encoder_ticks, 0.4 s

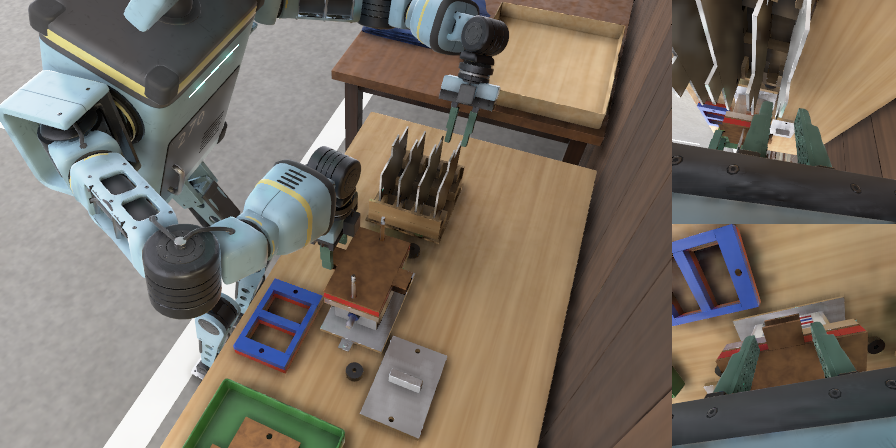R joints 115 32 -101 111 -92 81 -100, 435 -117 136, -1 -1 -100, 2 100 -1, 56. L joints 92 42 -60 80 99 -85 -57, 577 208 199, 0 -53 -85, 100 -1 0, 24. Torso joints 440. Base. Camera 714 -720 1005, -27 59 -77, 92 39 -2
3355,2416,896,3316,1002,2965,910,56,3098,2525,1369,2959,3174,1080,1401,24,440,0,0,2048

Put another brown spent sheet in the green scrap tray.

3346,2415,890,3314,992,2959,911,56,3098,2525,1369,2959,3174,1080,1401,24,440,0,0,2048
